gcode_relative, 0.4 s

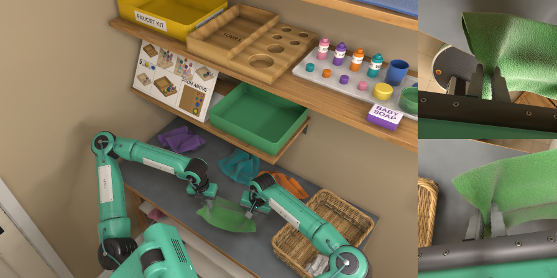R 496 -16 183, -6 15 -99, -34 93 16, 11. L 435 147 184, 6 -16 -99, 35 -92 17, 13. Base. Camera -157 -375 1362, 54 45 -71, 62 -79 -4

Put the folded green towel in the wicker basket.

T1 G91 G1 X0.7 Y-2.9 Z-0.8 A0.2 B0.0 C0.0 S6.0
T2 G91 G1 X0.7 Y-3.4 Z0.2 A0.2 B0.0 C0.0 S7.3
M100 (base) 14.1 -83.9 0.0
